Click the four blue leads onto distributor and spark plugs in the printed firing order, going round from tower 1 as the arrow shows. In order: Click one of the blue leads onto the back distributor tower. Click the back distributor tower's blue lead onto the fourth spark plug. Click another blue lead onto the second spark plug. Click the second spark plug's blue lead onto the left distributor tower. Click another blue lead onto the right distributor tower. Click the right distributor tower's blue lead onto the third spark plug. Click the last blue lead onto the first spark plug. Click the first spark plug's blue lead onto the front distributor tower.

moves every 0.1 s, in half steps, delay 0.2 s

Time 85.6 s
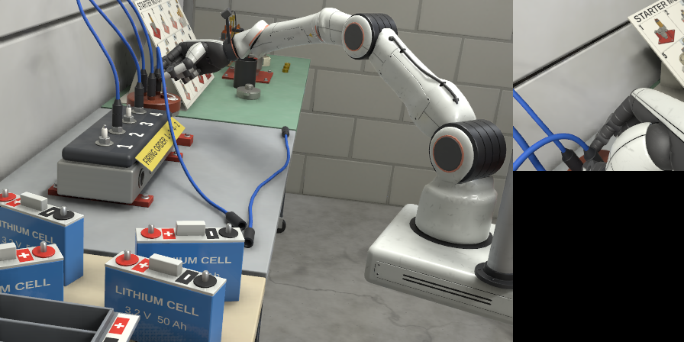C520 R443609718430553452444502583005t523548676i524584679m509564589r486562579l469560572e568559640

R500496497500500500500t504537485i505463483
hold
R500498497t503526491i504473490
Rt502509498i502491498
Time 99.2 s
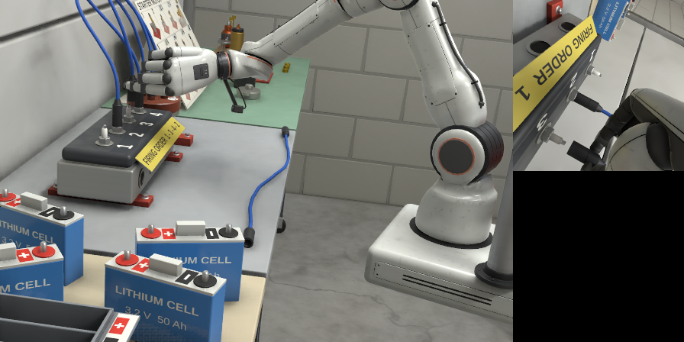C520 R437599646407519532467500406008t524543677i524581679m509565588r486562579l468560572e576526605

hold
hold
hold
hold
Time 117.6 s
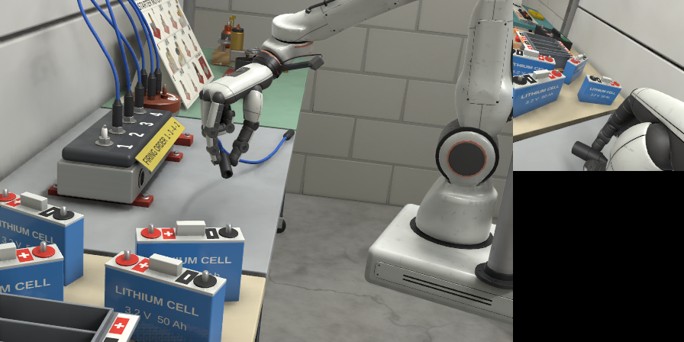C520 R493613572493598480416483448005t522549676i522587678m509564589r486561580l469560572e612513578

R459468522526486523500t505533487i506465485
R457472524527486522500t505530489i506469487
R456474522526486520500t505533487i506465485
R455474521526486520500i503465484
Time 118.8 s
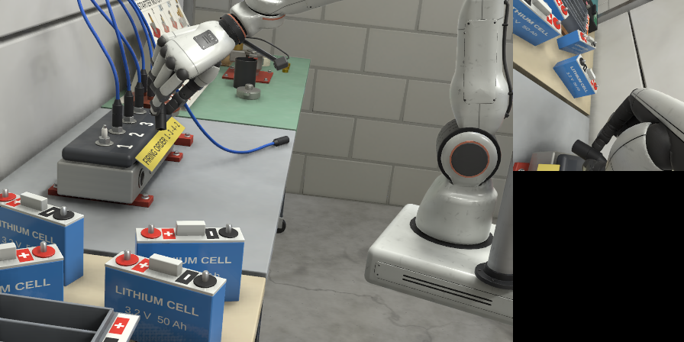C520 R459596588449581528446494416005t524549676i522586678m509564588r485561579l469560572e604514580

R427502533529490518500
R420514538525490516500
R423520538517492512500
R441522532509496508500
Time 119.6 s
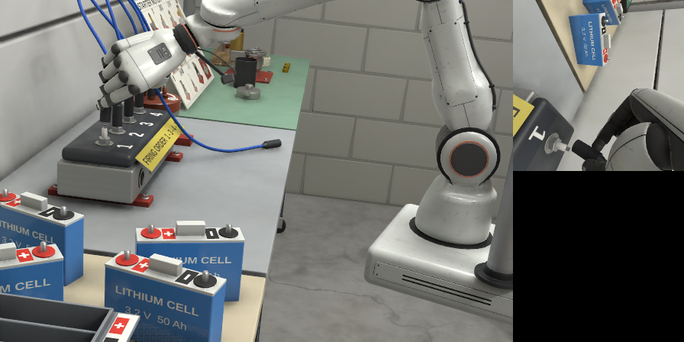C520 R430599601433562541456511411005t524549676i522586678m509564588r485561579l469560572e582519584

Rt501525491i505472489
Rt501526491i505471489
Rt501522492i504475490
Rt501515495i503481493m500500499
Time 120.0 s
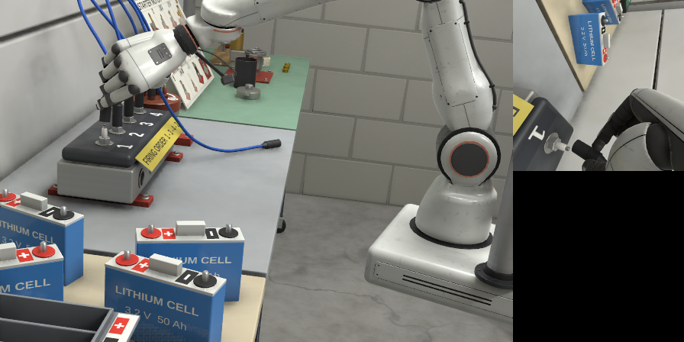C520 R431599601433562541456510411006t524549676i522587678m509564588r486561579l469560572e582520585

Rt501513496i503484494
Rm500499500
Rt500514496m500500501
hold
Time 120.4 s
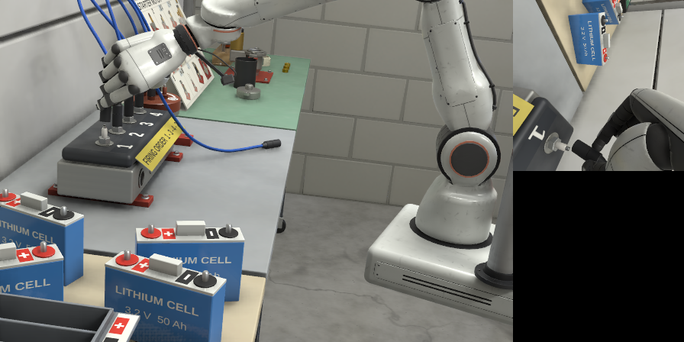C520 R431599601433561541456510411007t524548676i522586678m509564588r486561579l469560572e582520585

R503496500503500500500
R503498500510500500500
R500502500517500499500t500518495i503481494
R500504500520500497500t500519494i503480493
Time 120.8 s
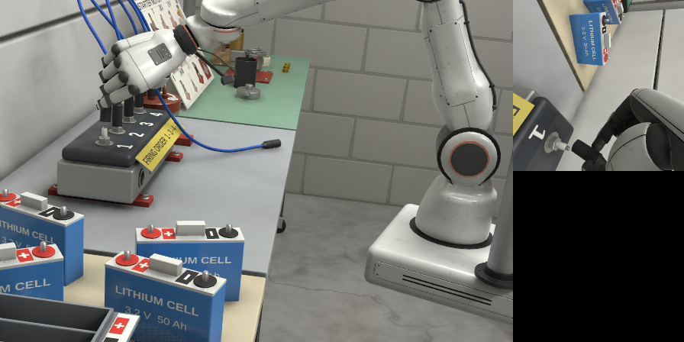C520 R431599601433561542456512411007t524547676i522586677m509564588r486561579l469560572e582520585

R500504500522500498500t500515496i502484495
R502504499514500499500t500518495i503481494
R503506500t501522493i504477492
R504508502t500516495i503481494
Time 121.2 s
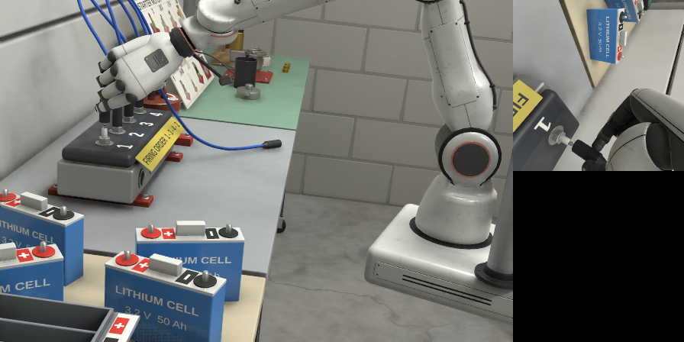C520 R430600601433555550456525414007t524548676i522587677m509564588r486561579l469560572e581520583

R504512502t500513496i502483495
R503516500t500515495i503482494
R503518500t500519494i504478493
R503512500501500502500t500516495i503481494
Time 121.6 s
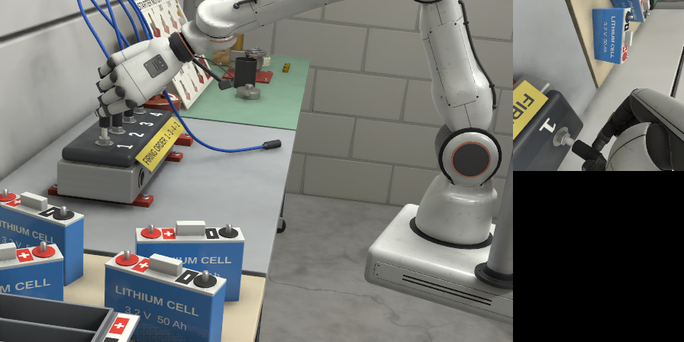C520 R430603602434555551456526414006t524548676i522587678m509564588r486561579l469560572e581520583

Rt500519494i503478492
Rt501523492i504475490
R504498502i504474490
Rt500516495i503482494m500500499
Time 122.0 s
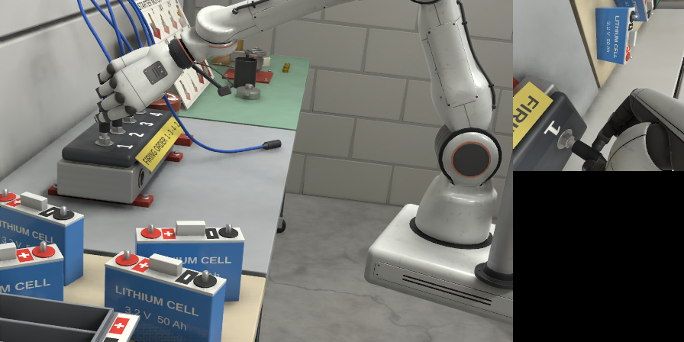C520 R430605601433554551456526414006t523548676i522586678m509564589r486561579l469560572e580520583

Rt501520493i504478492
R504508502t501525491i505473490m500500501
R504520502498500501500t501529489i505470488m500500501
R505528503496500501500t502532488i506467486
R506534508496500501500t503533487i506465485
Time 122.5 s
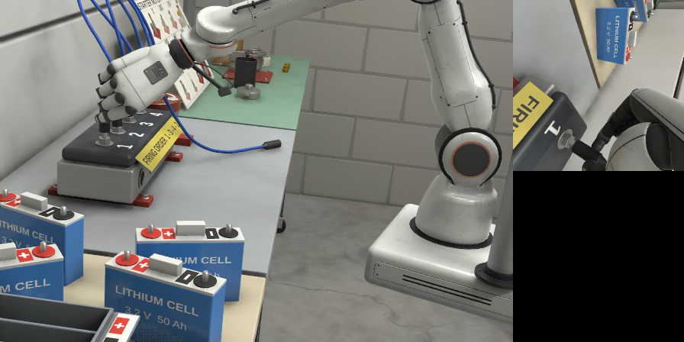C520 R430606601433554551456526414006t523548676i522586678m509564588r486561579l469560572e580520583

R506530508496500501500t504533487
R507534509494500499500t504534486i506466485
R507534512496500498500
R507538512498500497500
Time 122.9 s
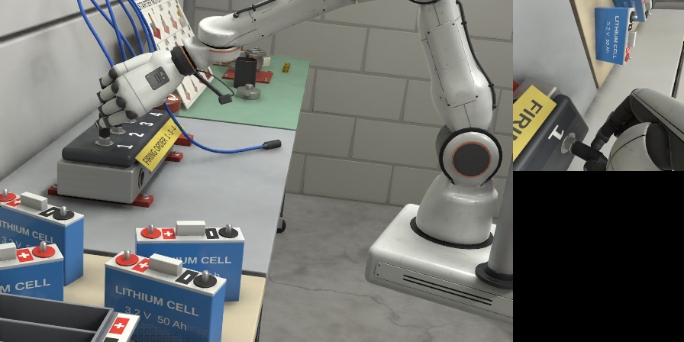C520 R430608601431554549455522413005t522549676i526586678m509564589r486561579l469560572e579520583

R506538511
R506538511
hold
hold
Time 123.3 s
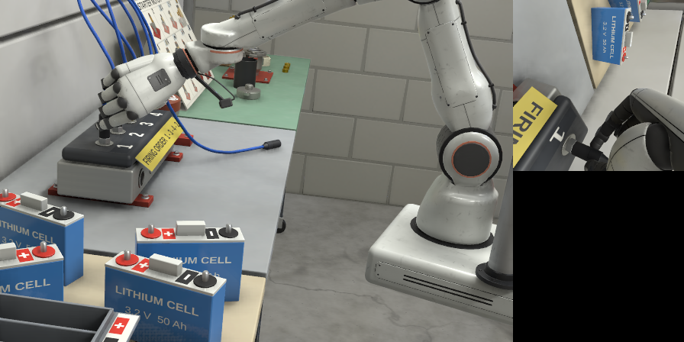C520 R430609601430554547455518412005t521550675i526587678m509564589r486561579l469560572e579521584

R505534509502502493500
R503522508504502492500
R502510506507500489500
R504506505508500491500
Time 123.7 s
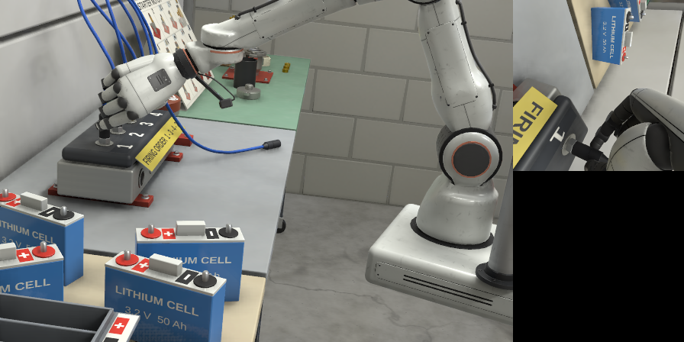C520 R430609601430554547455518413005t521550675i526587678m509564589r486561579l469560572e579521584

R504504505
R504502505
hold
hold
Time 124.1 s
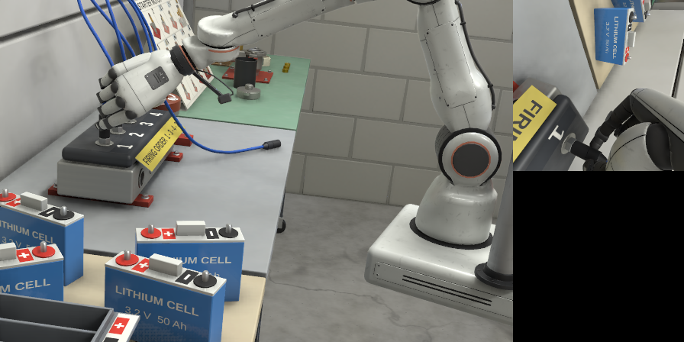C520 R430608601432555549456522413005t523549676i527587678m509564589r486561579l469560572e579521584

R505498503502500499500
hold
R507498505
R507500505504502499500
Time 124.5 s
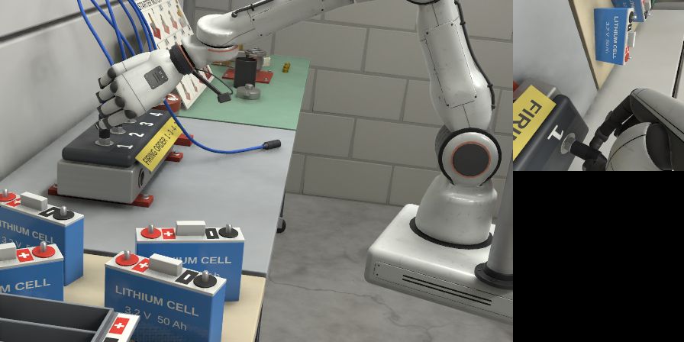C520 R430608601432555548456522413005t524549676i527587678m509564589r486561579l469560572e579521584

hold
hold
R504498502500500500500
hold
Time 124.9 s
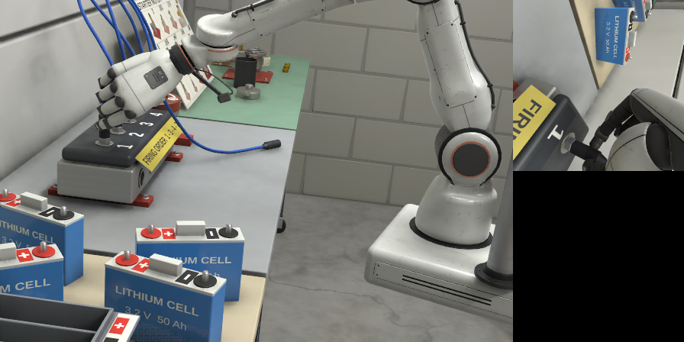C520 R430608601432555549456523413005t524549676i527587678m509564589r486561579l469560572e579521583

R504498502
Rt500533486
R503498500500500500500
hold
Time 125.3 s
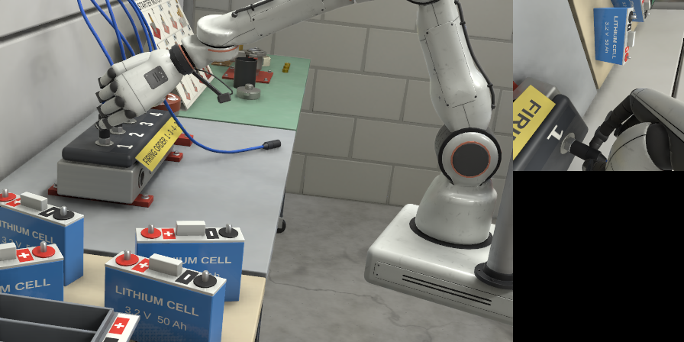C520 R429608601432555549456522413005t524549676i527587678m509564589r486561579l469560572e579521583

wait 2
Rt500532487i501466485
R505498503t500516495i500484495
R507500505503500498500t501500500i501500500
Rt501499500i501501500r501500500l499500500
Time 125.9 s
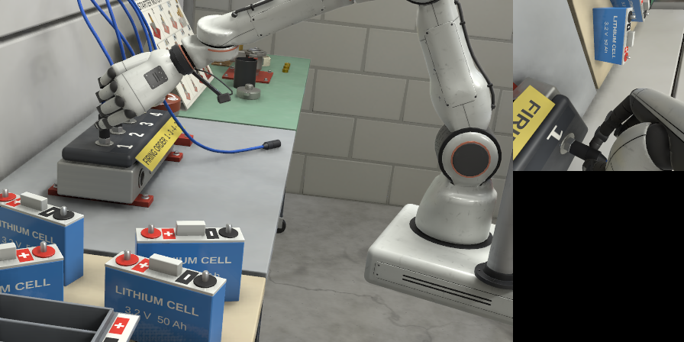C520 R429608601432555548456521413005t524549676i527586678m509564589r486561579l469560572e579521584

Rt500498500i501501500
R505502503502502499500t500498500i501501500
Rt500497500i501502500r499500500l501500500
Rt499491500i499508499m500498507r499497504l502498503
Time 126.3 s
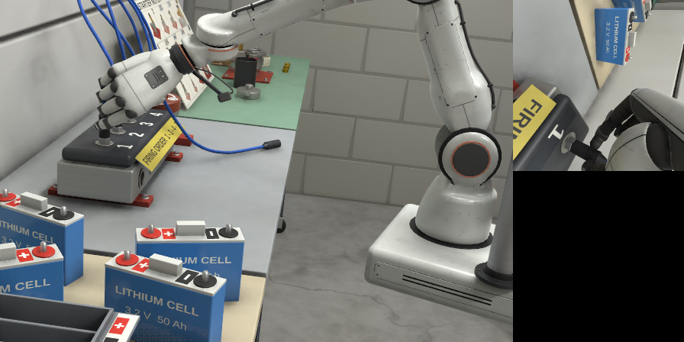C520 R430608601432555549456523413009t524547676i527589679m509564589r486561579l468560572e579521583

Rt498491500i498509499m500499508r499497509l502496505
Ri495507499m499499508r500498506l501498505
Ri495500500m499500509r500499503l501499504
Rt499499500m500499508r500498505l500501505
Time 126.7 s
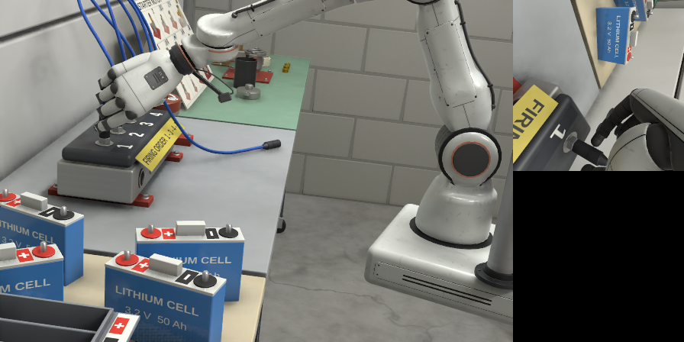C520 R430608602433555550455524414016t523542676i527594678m509563593r486559581l469558574e579521583

R504496499m500499505l500501505
R511490494m500500503
R523478487r500500503l501500502
R538468477501502502500
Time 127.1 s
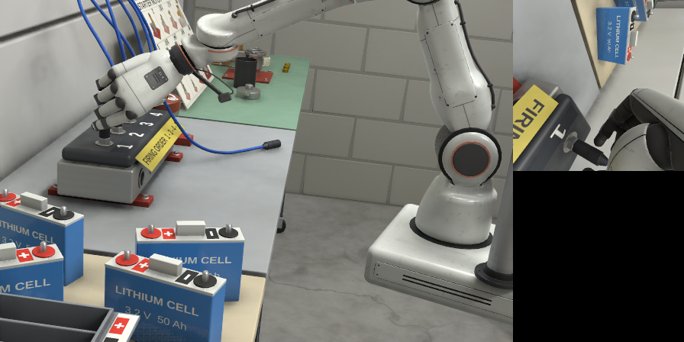C520 R430608602433555550455524414021t522537676i522597678m509562604r486556590l469557581e579521583

R552462469502506503500r500501502l501499501
R560470470502510506500l500499501
R562480479502516509500r500501501
R551492490503518508500l501499501
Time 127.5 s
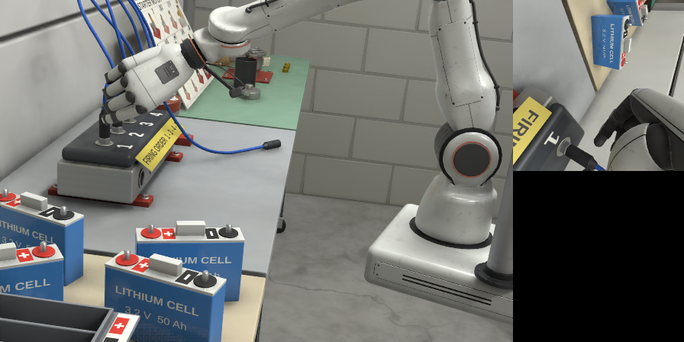C520 R437603597433554552453524415022t522537676i522597678m509562605r486556593l470557583e588517581

R533496499502514506500
R519500505501508504500
R514500504500506503500
R514500504501506504500
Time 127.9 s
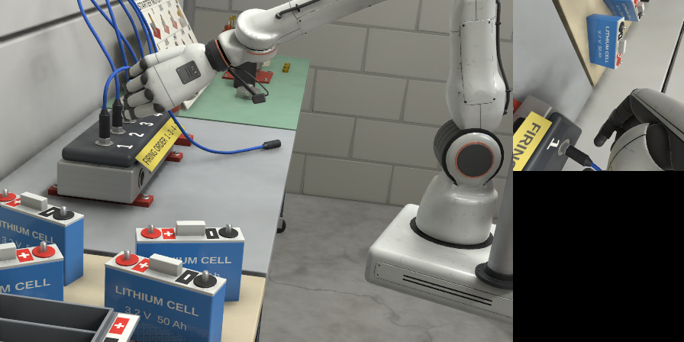C520 R447599594436549559443522421022t522537676i522597678m509562605r486557594l470556584e599514578

R516502508501508502500
R520504509501508502500
R519502508501508502500
R518502506501508502500
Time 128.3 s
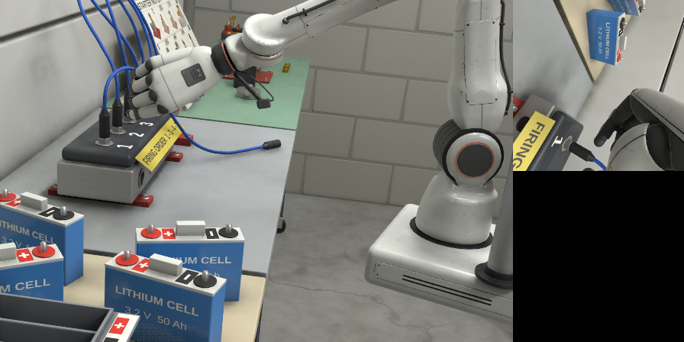C520 R450599595438547563439521424022t522537676i522597678m509562605r486557594l470556584e602514578

R525500516501516504500
R543502535502526506500
R554504552501534507500
R557506562499536508500
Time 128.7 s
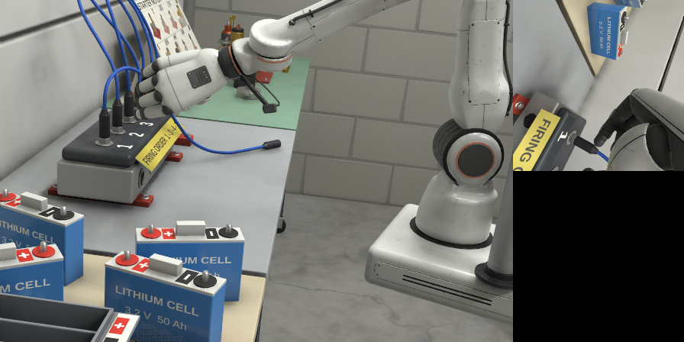C520 R454600597442545568433519429022t522537676i522597678m509562605r486557594l470556584e605514578

R555508572498538507500
R552508578497538505500
R552508584497538505500
R551508590495538504500
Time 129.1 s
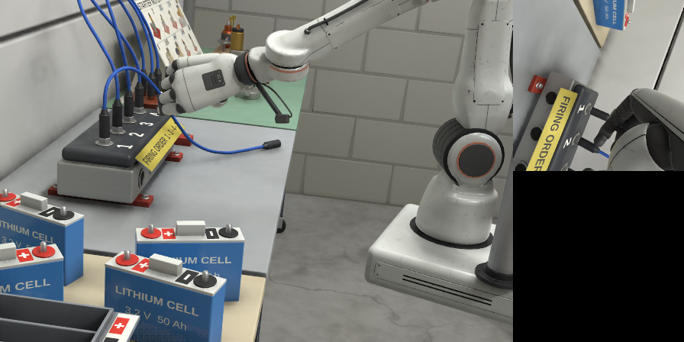C520 R467601611458543580416514448022t522537676i522597678m509562605r486557594l470556584e610513578

R551508593492538503500
R548506592492536503500
R549506594494536505500
R548506595492536506500
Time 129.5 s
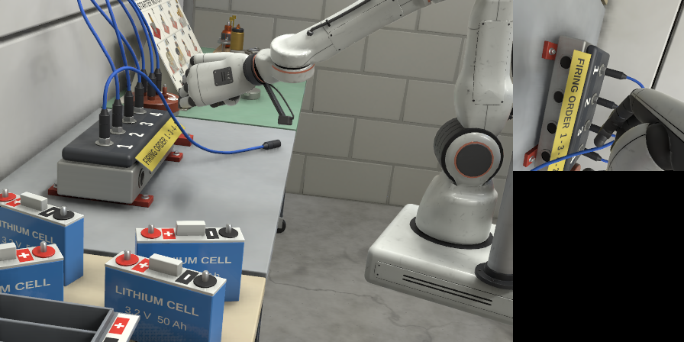C520 R478603630479546586405509472022t522537676i522597678m509562605r486557594l470556584e611513578

R548508595491536505500
R548508595491536505500
R548508595492536506500
R548510595491536507500
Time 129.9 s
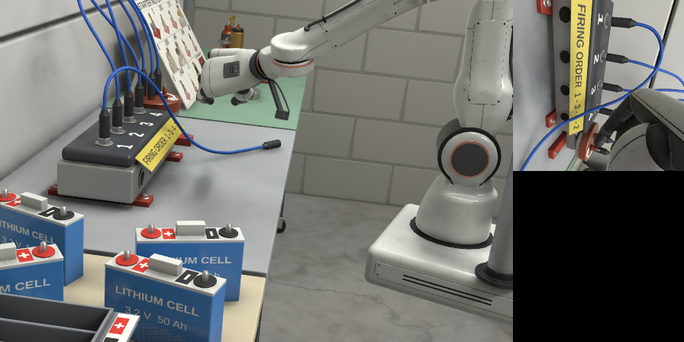C520 R490605650500552586400505497022t522537676i522597678m509562605r486557594l470556584e610513579

R548512595491536507500
R545514595492536506500
R544518593492536506500
R544522593492534506500
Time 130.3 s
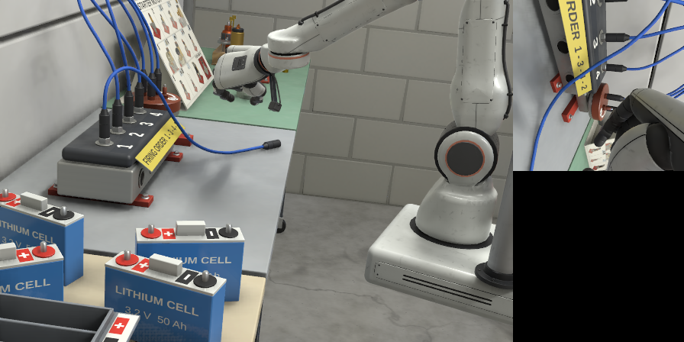C520 R501608670519559579403501523022t522537676i522597678m509562605r486557594l470556584e605514581

R541528593492534506500
R542536594492536506500
R540546588494532505500
R538554583495530504500
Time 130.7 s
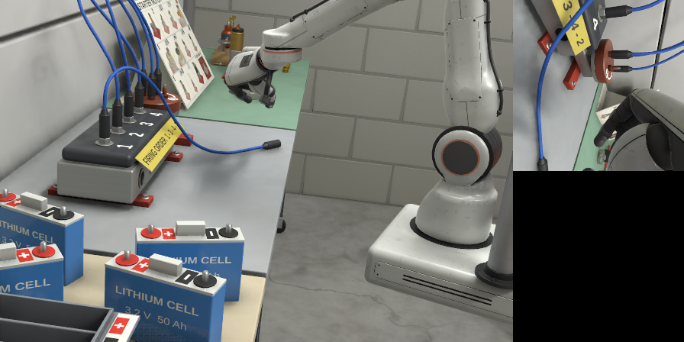C520 R511614689536565566412500548022t522537676i522597678m509562605r486557594l470556584e596516588

R532568572495526504500
R526580558498520504500
R520576541500514503500
R512564521
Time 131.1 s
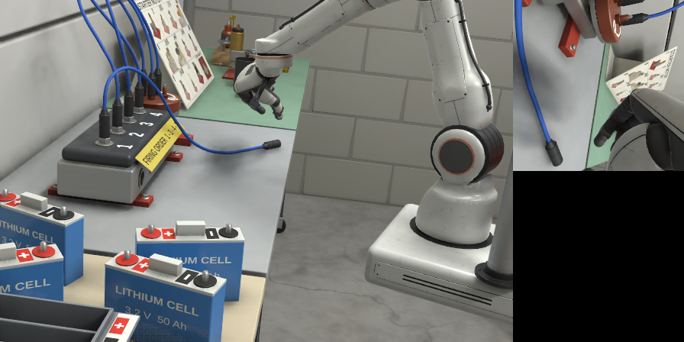C520 R519626706548570552426501567022t522537676i522597678m509562605r486557594l470556584e585521600

R503540508
R500516500
R500500500501500502500
R502498499501500502500
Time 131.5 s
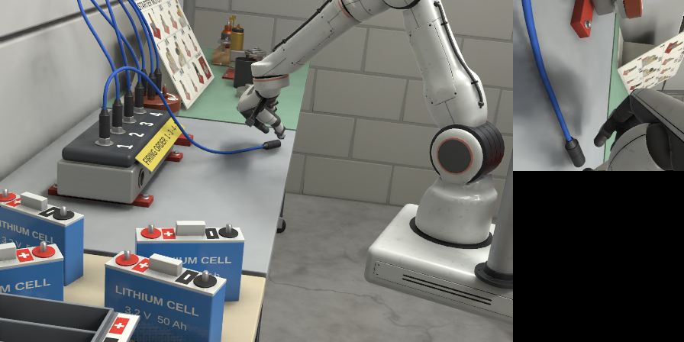C520 R522640711551571548430501572022t522537676i522597678m509562605r486557594l470556584e578526607

hold
hold
hold
hold
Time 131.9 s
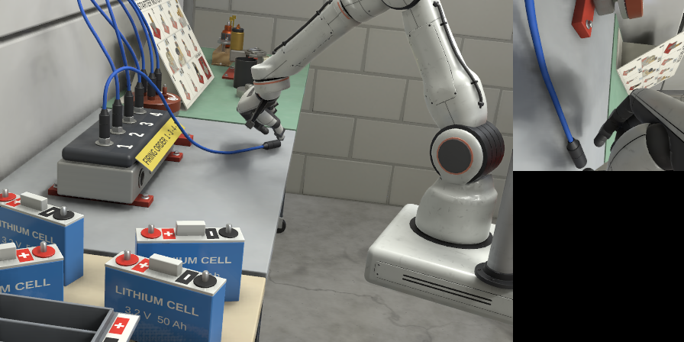C520 R522640711551571549430500572022t522537676i522597678m509562605r486557594l470556584e578526607

hold
R502498499
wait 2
R499502496
R490512487
R482524484501502502500
R487530487
R498530494500500500500
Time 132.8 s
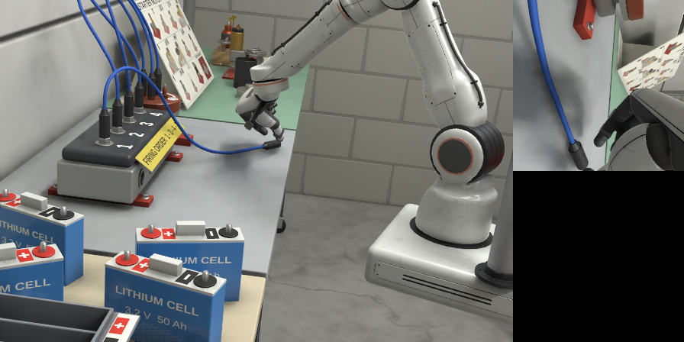C520 R521642710550571549430500572022t522537676i522597678m509562605r486557594l470556584e577527607

R503522500
R503516500
hold
Ri500499500
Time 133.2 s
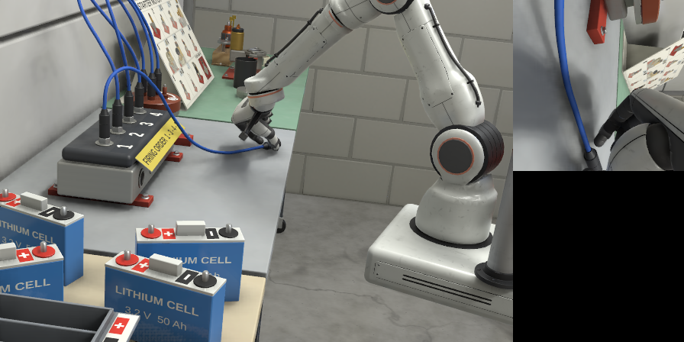C520 R519648709551571549431500572022t522537676i522597678m509562605r486557594l470556584e573529609

Rt501505499i501495499m500500498r500500498l500500498
Rt502510498i502490498m500500495r500500496l500500496
Rt502516497i502484496r500500496l501500496
R503504498t503524493i504475492m500500495r500500496l501501496
R505504496t503528491i504472490m500500496r500500496l501501496
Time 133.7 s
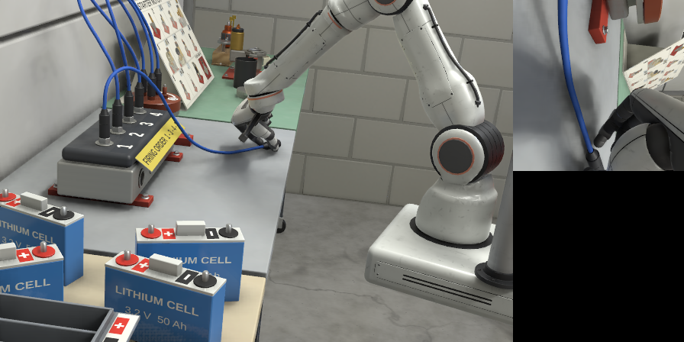C520 R519648709550571549430500572016t521541675i522594677m509562603r486557592l470556583e573530609

R506502495t503526490i504474490m500500496r500500496
Rt503527491i504473490m500500496r500501496l500501497
R505502496t504527490i505471489m500500496r500501496l500501497
Rm500500496r500501496l500501497
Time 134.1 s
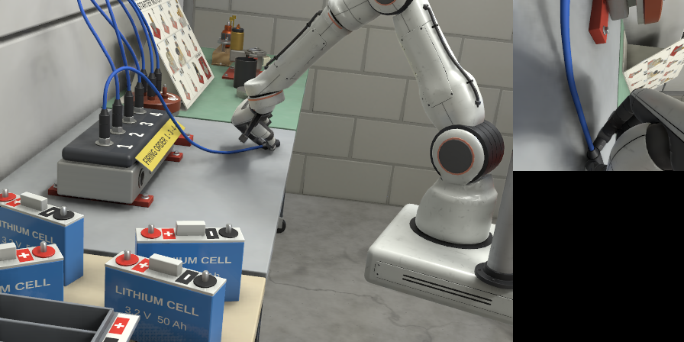C520 R519649709550571549430499572004t521549674i522586676m509562597r486557587l470557578e573530609

Rm500501496r499501496l500501497
hold
hold
Rm500501498r500502499l500501499
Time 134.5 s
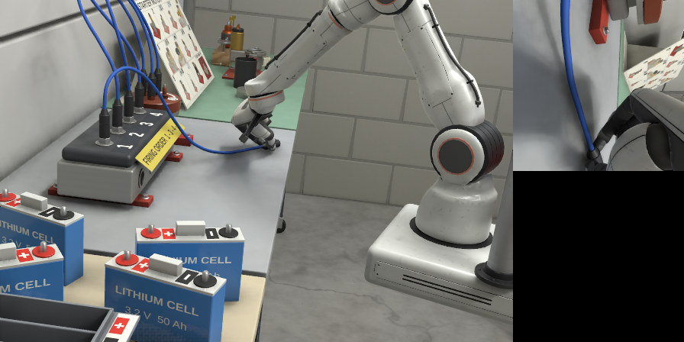C520 R519649709550571549430499572004t521549674i522586676m509562592r486558582l470558574e573530609

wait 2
R502476499r499502499
R502450499497502502500
R494416502496506511500
R487402503495510519500t503525491i505474490
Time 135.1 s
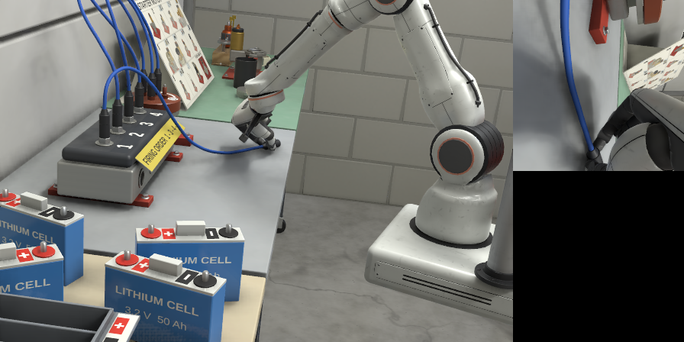C520 R519647708550571549430500572005t521549674i522586676m509564589r486560580l469559572e574529608

R479404506494512528500t503526490i505473489
R477420506493512533500t502520493i503479492m500501499r500501499
R476436509495514535500t501513496i501486495r500501498l500501499
R473444508495514535500t501508498i501490497r500501499l500500499
